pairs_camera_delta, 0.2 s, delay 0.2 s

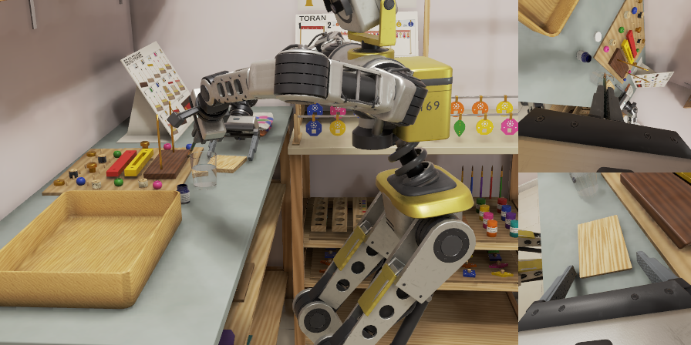R -81 -51 2032, -20 86 -46, -95 -6 30, 110. L -137 -83 1603, -28 40 87, -28 -90 33, 5. Base. Camera 591, -4 -95 -31

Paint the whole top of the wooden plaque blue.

R: position x=+0 y=-5 z=-2 grip=-31 | L: position x=-1 y=+0 z=+1 rotation rx=-0.9 ry=+0.6 rz=+0.0 grip=-5 | base forward=+0 left=+0 turn_left=+0.0
